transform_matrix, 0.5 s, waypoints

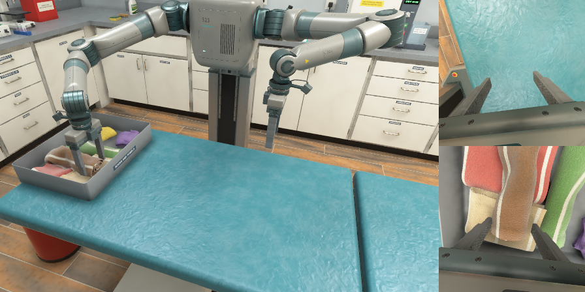R 688 -303 50, 0 0 -100, -100 -1 0, 94. L 489 325 197, 3 0 -100, 100 0 3, 100. Base. Camera 1352 409 724, -79 -25 -56, -32 95 3
right matrix: 0.008 -1.000 0.001 0.688 -1.000 -0.008 -0.004 -0.303 0.004 -0.001 -1.000 0.050; gripper: 0.094
left matrix: -0.005 0.999 0.034 0.489 1.000 0.005 -0.002 0.325 -0.002 0.034 -0.999 0.197; gripper: 0.100
base: 0.000 0.000 0.000

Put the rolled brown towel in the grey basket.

right matrix: 0.008 -1.000 0.001 0.688 -1.000 -0.008 -0.004 -0.304 0.004 -0.001 -1.000 0.050; gripper: 0.088
